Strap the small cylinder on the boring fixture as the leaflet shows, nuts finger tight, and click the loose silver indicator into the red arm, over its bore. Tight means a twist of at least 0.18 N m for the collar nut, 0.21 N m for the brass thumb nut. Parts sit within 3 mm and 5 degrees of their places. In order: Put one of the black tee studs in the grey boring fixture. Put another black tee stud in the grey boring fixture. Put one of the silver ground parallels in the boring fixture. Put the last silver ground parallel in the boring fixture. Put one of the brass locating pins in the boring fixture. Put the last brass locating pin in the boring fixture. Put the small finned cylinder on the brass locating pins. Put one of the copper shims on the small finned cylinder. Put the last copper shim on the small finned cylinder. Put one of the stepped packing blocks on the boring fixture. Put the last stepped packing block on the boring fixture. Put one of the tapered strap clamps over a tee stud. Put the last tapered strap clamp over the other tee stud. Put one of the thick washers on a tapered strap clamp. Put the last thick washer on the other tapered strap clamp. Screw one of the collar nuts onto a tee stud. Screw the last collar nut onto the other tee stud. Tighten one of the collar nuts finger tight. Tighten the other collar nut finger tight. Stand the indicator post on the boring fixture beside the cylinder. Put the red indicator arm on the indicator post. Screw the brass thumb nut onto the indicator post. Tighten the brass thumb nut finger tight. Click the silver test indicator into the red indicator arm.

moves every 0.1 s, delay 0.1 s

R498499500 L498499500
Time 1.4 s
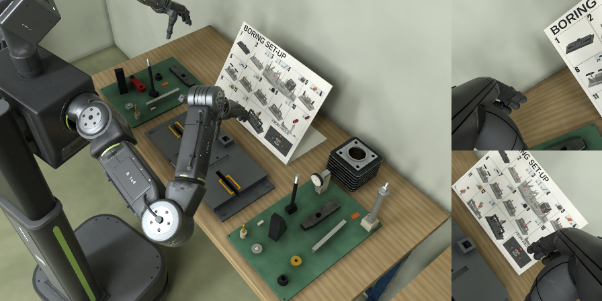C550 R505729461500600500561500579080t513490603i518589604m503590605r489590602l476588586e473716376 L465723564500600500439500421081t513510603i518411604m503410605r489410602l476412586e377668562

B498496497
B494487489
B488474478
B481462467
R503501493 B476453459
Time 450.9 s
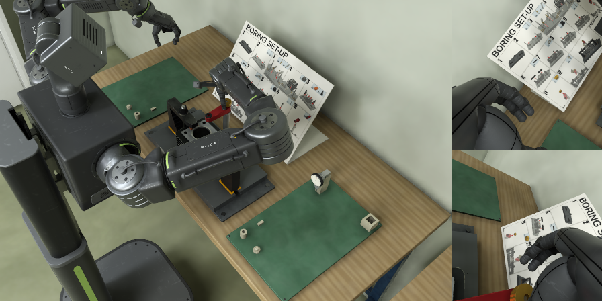C550 R502742503500600500504500600057t501497602i520568605m505568605r492534555l482533550e528683410 L457729555500600500405500470039t513487605i520435605m506435606r492466555l482468550e360697548

R496500515t509510502
R500499514t513515503
R507499510t511515502
R512500507t507518501
R515500502t502519500
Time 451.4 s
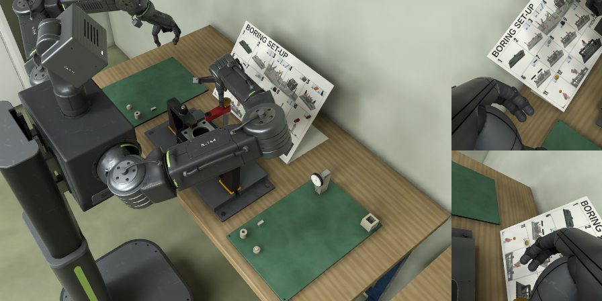C550 R502742507500600500504500600055t518500604i520568605m505568605r492534555l482533550e527684415 L456729555500600500405500470039t513487605i520435605m506435606r492466555l482468550e360697548

R516500497t497520499
R515500492t492519499
R512501487t489515499
R507501484t485513499e502497487
R503501484t481510499
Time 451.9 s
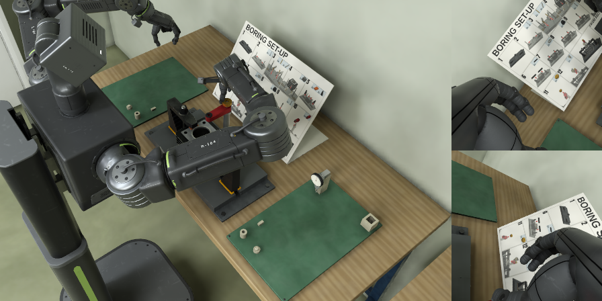C550 R505742505500600500504500600036t528519603i520568605m505568605r492534555l482533550e528685412 L455729556500600500405500470039t513487605i520435605m506435606r492466555l482468550e360697548

R497501486t481505499
R494501490t479499500
R491501495t477494500
R491501500t478491500
R492501506t477489499
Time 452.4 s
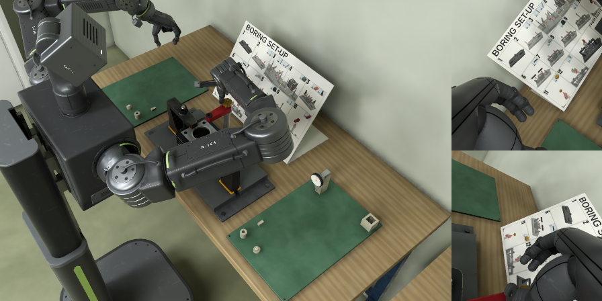C550 R502742503500600500504500600032t516523603i520568605m505568605r492534555l482533550e528683410 L456729556500600500405500470039t513487605i520435605m506435606r492466555l482468550e360697548

R496501510t480488499
R501501512t482488499
R506501511t485490498
R512501509
R516501505t487497498
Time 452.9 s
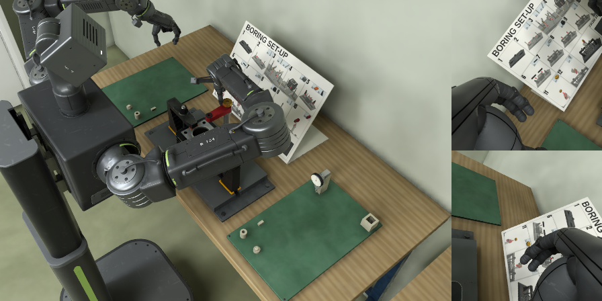C550 R501742508500600500504500600049t511506604i520568605m505568605r492534555l482533550e527684415 L455729556500600500405500470039t513487605i520435605m506435606r492466555l482468550e360697548

R520501500t487500498
R520501495t485503498
R519501490t482505498
R515502486t478506498
R511502483
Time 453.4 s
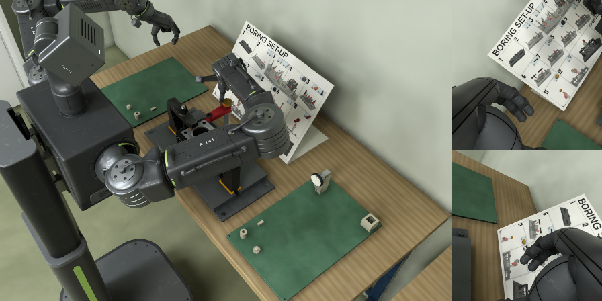C550 R504742507500600500505500600045t523510604i520568605m505568605r492534555l482533550e528685413 L455729556500600500405500470039t513487605i520435605m506435606r492466555l482468550e360697548

R507502482t473503497
R502502484t471500497e501497490
R499502488t470499497
Rt475507496
Rt500504500
